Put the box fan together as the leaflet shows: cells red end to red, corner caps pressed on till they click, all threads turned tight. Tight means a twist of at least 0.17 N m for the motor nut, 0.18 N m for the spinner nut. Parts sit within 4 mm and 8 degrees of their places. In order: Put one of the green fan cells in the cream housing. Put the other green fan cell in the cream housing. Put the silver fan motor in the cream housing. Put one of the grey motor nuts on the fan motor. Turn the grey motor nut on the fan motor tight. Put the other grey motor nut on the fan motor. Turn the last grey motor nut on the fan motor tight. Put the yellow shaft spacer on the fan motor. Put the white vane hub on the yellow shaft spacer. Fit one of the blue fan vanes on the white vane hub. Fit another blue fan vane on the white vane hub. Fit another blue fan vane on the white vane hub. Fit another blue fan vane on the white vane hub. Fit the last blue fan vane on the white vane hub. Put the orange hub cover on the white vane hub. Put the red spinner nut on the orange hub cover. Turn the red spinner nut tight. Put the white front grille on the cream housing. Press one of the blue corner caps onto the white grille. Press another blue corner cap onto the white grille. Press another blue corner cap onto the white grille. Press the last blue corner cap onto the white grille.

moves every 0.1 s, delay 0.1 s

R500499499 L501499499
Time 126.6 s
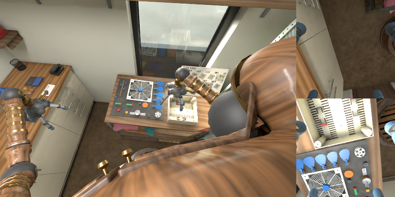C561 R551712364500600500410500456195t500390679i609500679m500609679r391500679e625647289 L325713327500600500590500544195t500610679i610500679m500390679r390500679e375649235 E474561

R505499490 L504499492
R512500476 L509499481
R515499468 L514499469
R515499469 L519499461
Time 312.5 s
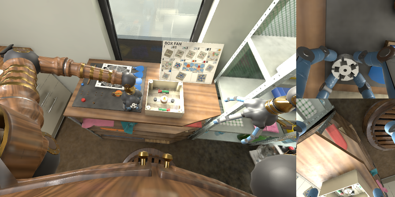C560 R615653305486598510402488483195t500390679i609500679m500609679r391500679e651628207 L476700348500600500427500569052t500535679i537500679m500463679r465500679e380589337 E506560

Lt500496499i495500498m500506498r506500498
Lt500489495i485500493m500516493r517500492
Lt500483492i476500488m500525488r526500487
Lt500485493i478500489m500523489r524500488
Li480500490m500522490r523500489
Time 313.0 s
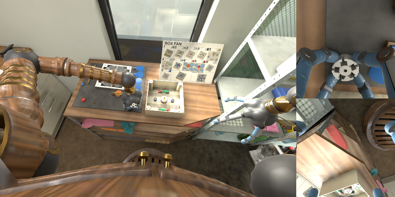C560 R615653305486599510402488483195t500390679i609500679m500609679r391500679e651628207 L476700348500600500427500569048t500533678i533500678m500465678r466500678e380589337 E506560

Lt500486494
Li481499491m500521491
hold
L499495499t500487494r522501490
L499486499
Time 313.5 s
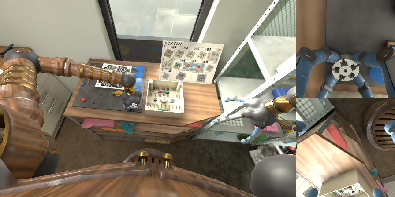C560 R615653305486599510402488483195t500390679i609500679m500609679r391500679e651628207 L476699348500600500427500569047t500532678i533501678m500465678r466500678e380589337 E506560

L499474499
L499461499i482498492m499520491e496475503
L509455501500498500500e505472509
L526455504499494500500
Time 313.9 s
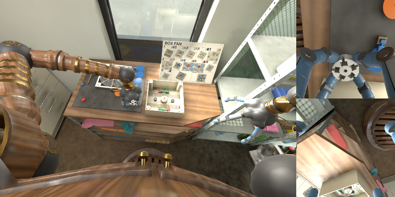C560 R615653305486598510402488483195t500390679i609500679m500609679r391500679e652628207 L476686348500600501427499568047t500533678i533500678m500465678r466500678e379582337 E506560

L543464508499491500500
L556479511500489500500
L563488512500488500500e559508528
L564490511500487500500e561506525
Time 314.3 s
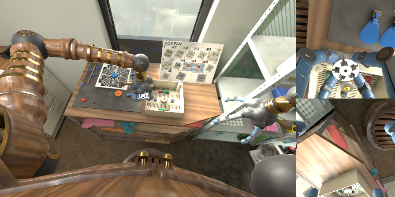C560 R615653305486599510402488483195t500390679i609500679m500609679r391500679e651628208 L497673353500600500418500557048t500532678i533500678m500465678r466500678e392578347 E506560

L561490511500487500500e559505520
L559490510500488499500e556504515
L549494508501490499500e547504510
L532503505501493499500e533506505
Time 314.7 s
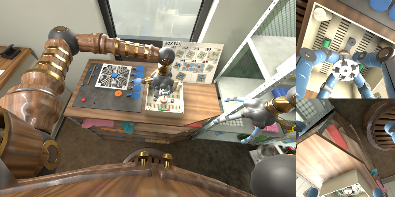C560 R614653305486599510402488483195t500390679i609500679m500609679r391500679e651628207 L524669358499600499408500540048t500532678i533500678m500465678r466500678e419580356 E506560

L516506502501496499500
L504503501
hold
L498499499
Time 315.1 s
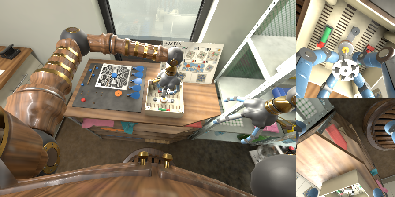C560 R614653305486599510402488483195t500390679i609500679m500609679r391500679e651628207 L531671359499600500406499535048t500532678i533500678m500465678r466500678e428582358 E506560

hold
L499506499
L499518499501500499500
L500525499
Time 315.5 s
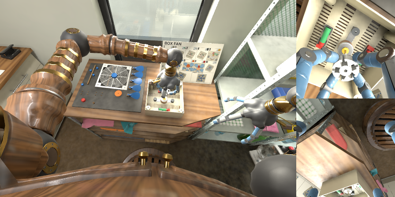C560 R614653305486598510402488483195t500390679i609500679m500609679r391500679e651628207 L531673359500600500406500535048t500532678i533500678m500465678r466500678e428583358 E506560

L499523499501499500500
L499516499i483498492
L499510499e503502500
L499507498e502501500
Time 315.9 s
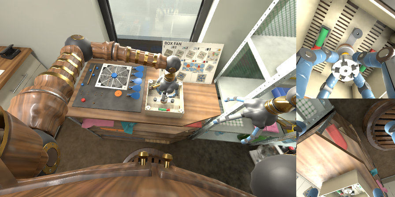C560 R614653305486599510402488483195t500390679i609500679m500609679r391500679e651628207 L531682359500600501406500534047t500532678i533500678m500465678r466500678e429589356 E506560

L499506498
L499506499
L500504500
hold
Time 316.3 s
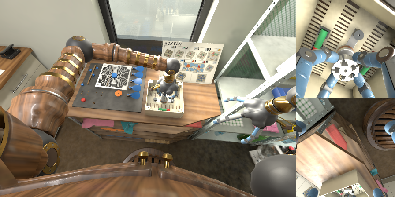C560 R614653305486599510402488483195t500390679i609500679m500609679r391500679e651628207 L531685359500600501406500534047t500533678i533500678m500466678r466500678e430590356 E506560

L499500500501500499500
hold
L499500499
hold
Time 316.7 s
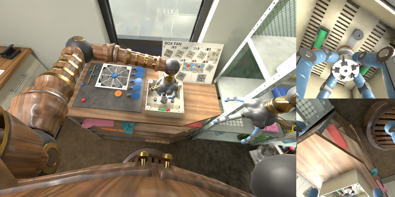C560 R614653305486598510402488483195t500390679i609500679m500609679r391500679e651628207 L531686359501600502406500534047t500533678i533500678m500466678r466500678e429590356 E506560

L499500499i484497493
L499501499
L500501499
L500504499
L500508499
L500511499
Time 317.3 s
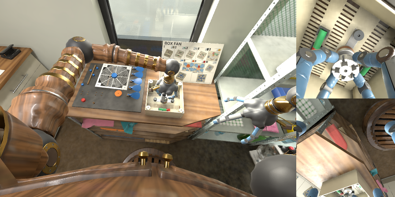C560 R614653305486598510402488483195t500390679i609500679m500609679r391500679e651628207 L531686359500600502406500534047t500533678i533500678m500466678r466500678e429591356 E506560

L499512499
L499509499
hold
hold
